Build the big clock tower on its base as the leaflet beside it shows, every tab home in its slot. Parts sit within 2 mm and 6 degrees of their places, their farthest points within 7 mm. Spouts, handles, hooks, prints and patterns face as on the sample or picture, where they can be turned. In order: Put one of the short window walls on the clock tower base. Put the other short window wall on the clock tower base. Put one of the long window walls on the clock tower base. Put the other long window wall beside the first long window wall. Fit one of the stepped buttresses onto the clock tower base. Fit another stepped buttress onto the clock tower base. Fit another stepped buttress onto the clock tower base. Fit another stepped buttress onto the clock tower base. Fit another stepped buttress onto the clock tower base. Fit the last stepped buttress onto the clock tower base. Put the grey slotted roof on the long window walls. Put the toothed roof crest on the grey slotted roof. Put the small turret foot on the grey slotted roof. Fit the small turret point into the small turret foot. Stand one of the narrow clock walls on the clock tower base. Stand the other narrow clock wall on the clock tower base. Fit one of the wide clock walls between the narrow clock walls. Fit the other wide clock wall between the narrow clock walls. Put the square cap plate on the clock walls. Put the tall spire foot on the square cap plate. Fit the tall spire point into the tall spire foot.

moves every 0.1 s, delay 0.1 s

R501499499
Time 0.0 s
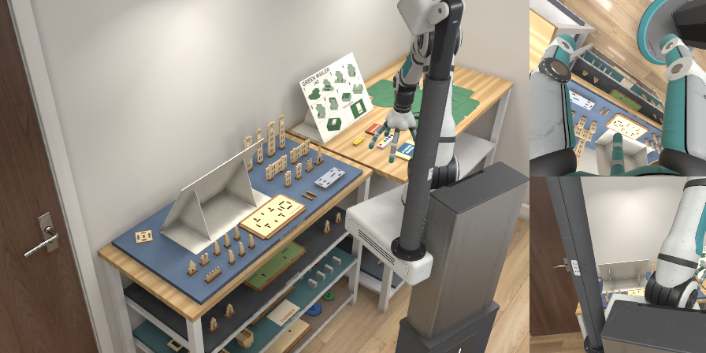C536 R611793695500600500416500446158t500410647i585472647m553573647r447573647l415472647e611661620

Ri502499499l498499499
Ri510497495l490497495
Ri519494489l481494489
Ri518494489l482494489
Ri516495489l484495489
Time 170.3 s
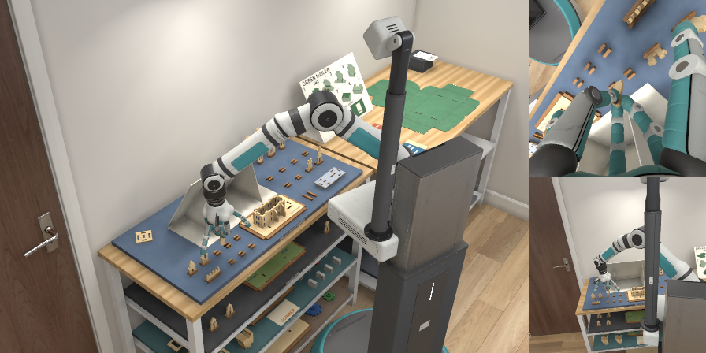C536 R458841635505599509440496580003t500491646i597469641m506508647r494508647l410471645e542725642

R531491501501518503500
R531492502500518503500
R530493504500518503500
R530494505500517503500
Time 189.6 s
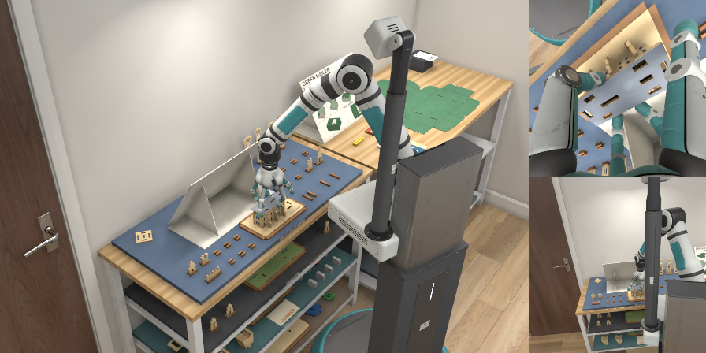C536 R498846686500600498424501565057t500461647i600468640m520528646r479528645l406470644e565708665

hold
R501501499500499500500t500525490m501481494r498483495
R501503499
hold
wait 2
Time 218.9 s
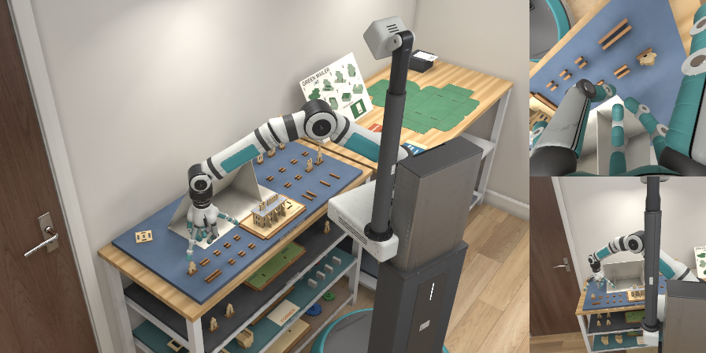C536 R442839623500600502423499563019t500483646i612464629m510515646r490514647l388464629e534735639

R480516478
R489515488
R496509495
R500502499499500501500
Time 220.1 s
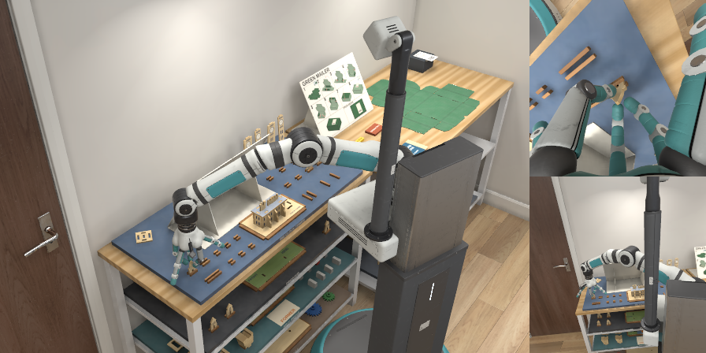C536 R432854613500600500423500564016t500484647i612464629m510514647r491513647l388464629e525754633

Rt500505500m497495500r503495500
Rt500505500r504495500
Rt500502500m496495500r504496501
R502499500t500502499m497497499r503497498
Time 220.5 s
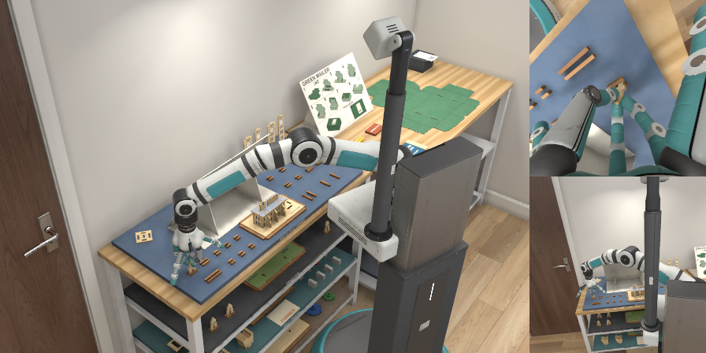C536 R432854613500600500423500564006t500490647i612464629m507509648r493509648l388464629e525754633

Rt500507495i498500502m495494495r505493494l502500502
Rt500513492i496501504m492490492r508489491l505502504
Rt500516490i494502505m491488490r510487490l506502505
Ri494502505m491489491l506502505
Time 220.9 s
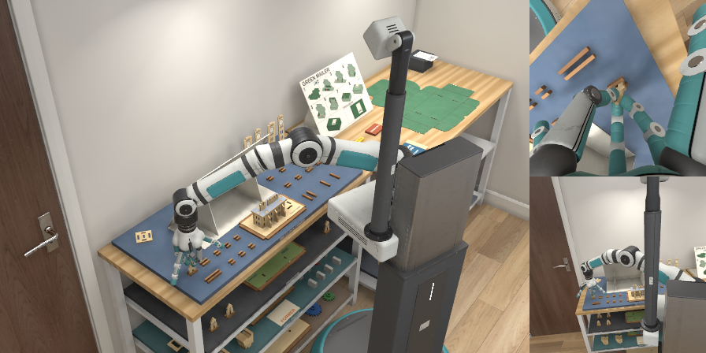C536 R432854613500600500423500564004t500490646i611464631m506508647r494507648l389464631e525754633

Ri494502505l506502505
Ri494502505l506502505
Ri494502504l506502504
R501497500i494502504l506502504
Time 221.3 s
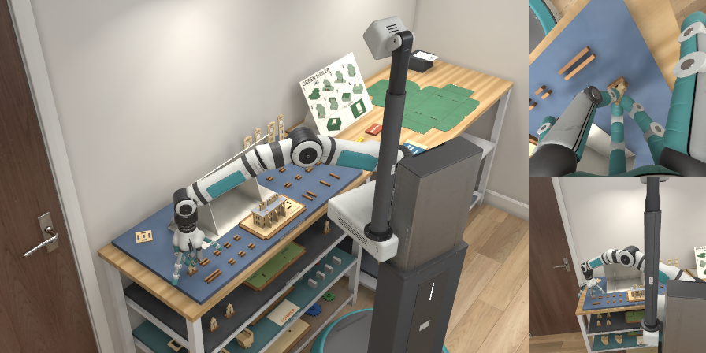C536 R432854613500600500423500564003t500491646i604466637m506508647r494507648l397467637e525754633

R501491500i494502504l507502504
R502484501500499500500i493502504l507502504
R506477504500494500500r510488491l507502504
R510473509500488500500
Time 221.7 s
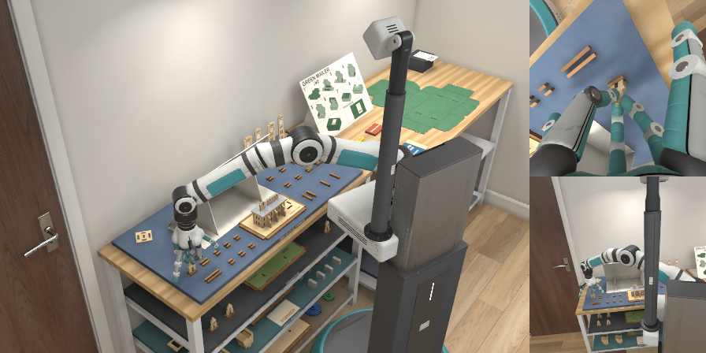C536 R432850613500600500423500564003t500491646i596469642m506508647r494507648l405469642e526752634

R516472515500485501500i496501502l504501502
R521475521500483500500
R524477524500482500500i496501502
R525480525501482500500
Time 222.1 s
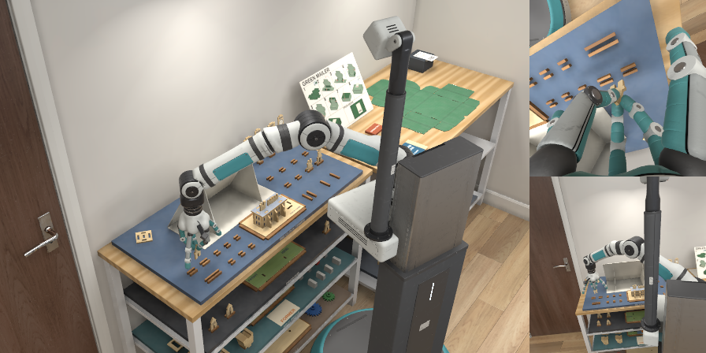C536 R438839619499600500411499545003t500491646i591470644m506508647r494507648l410471645e532738637

R526482525501482500500
R526484526500482499500
R527485526500482499500
R527485527501482500500
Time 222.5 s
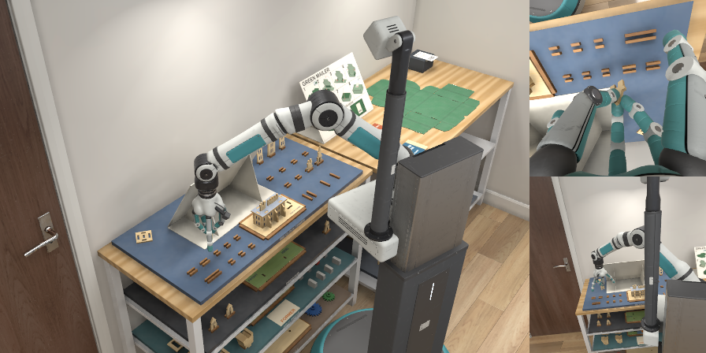C536 R449831630499600500402499519003t500491646i589471645m506508647r494507648l410471645e542725643

R527485526501482500500
R527486526500482499500
R527488527500483499500
R527488527500483500500
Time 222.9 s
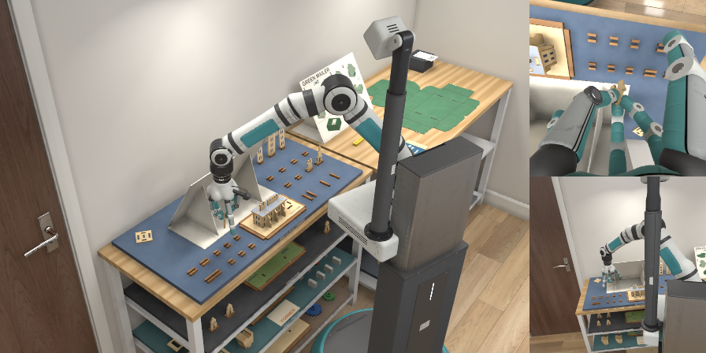C536 R461825642499600500400499491003t500491646i589471645m506508647r494507648l410471645e552715648

R527488527501482500500
R528488527501482499500
R527489527500482499500
R527491527500482500500
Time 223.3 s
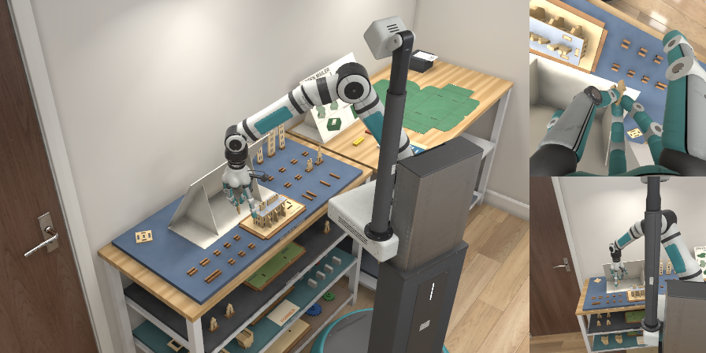C536 R472820655499600500407499464003t500491646i589471645m506508647r494507648l410471645e563708653

R528493528501482500500
R529495528501482500500
R528500527500482499500
R525506524500483499500
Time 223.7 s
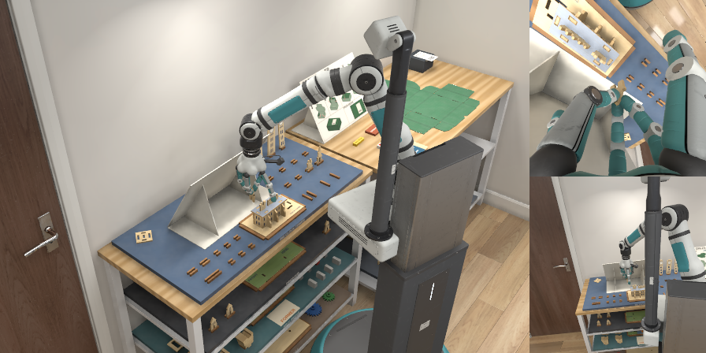C536 R484818667499600500420499440003t500491646i589471645m506508647r494507648l410471645e573703656

R517512516501487500500t500515490r510489491
R509514508501491500500
R504509503
hold
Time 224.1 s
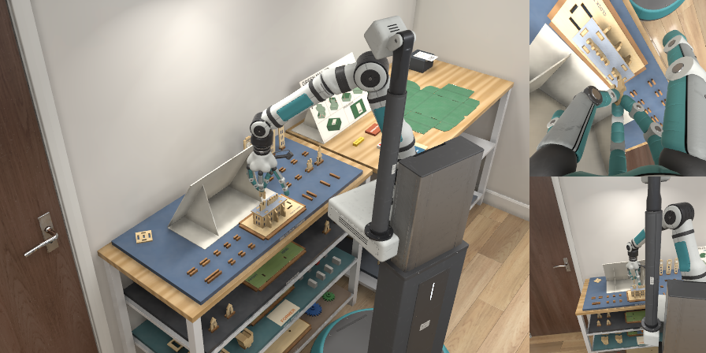C536 R492822675499600500435499424003t500491646i589471645m506508647r494508648l410471645e575703658

hold
hold
hold
R502505499498499502500
R502509499496498504500m490488491
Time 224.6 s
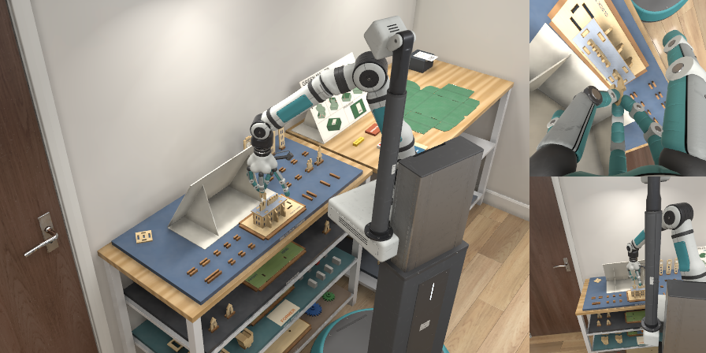C536 R492823675499600500435500424003t500491646i589471645m507508647r494508648l410471645e575703658

R502506500497499503500
hold
hold
hold
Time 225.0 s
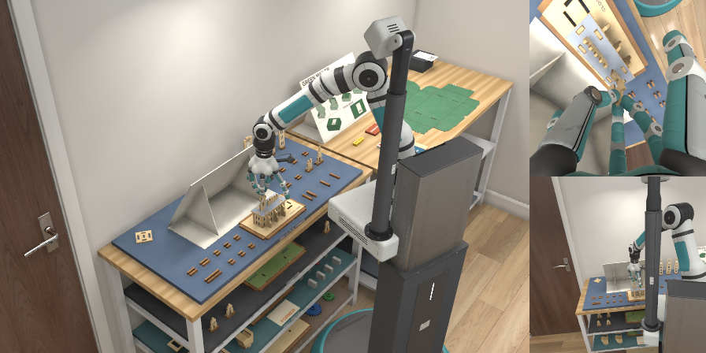C536 R492826675496600496436494423003t500492646i589471645m506508647r494508648l410471645e575703659

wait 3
R502504500
R502508500
R501505500
hold
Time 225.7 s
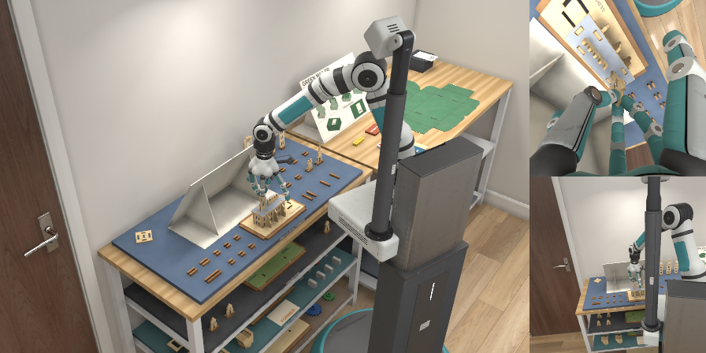C536 R492828675496600496436494423003t500492646i589471645m506508647r494508648l410471645e574703659

hold
R502507500499500501500
R502511500
R502509501
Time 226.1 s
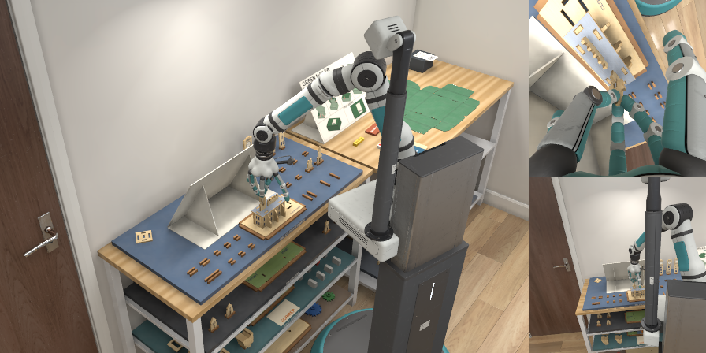C536 R492829675495600496436494423003t500492645i589471645m506508647r494508648l410471645e573703659

hold
Rt500514492m489488490r510489491
hold
hold
R501501500499500500500
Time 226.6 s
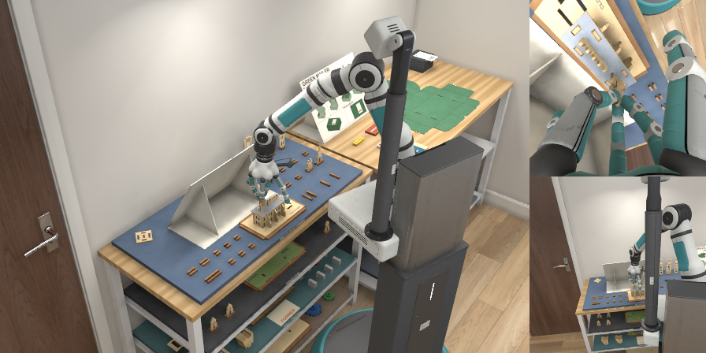C536 R492831675495600496436493423003t500492646i589471645m506509647r494508648l410471645e572704660

R501502501
R501505501499500500500
R502506500499500500500
R502505500499500500500
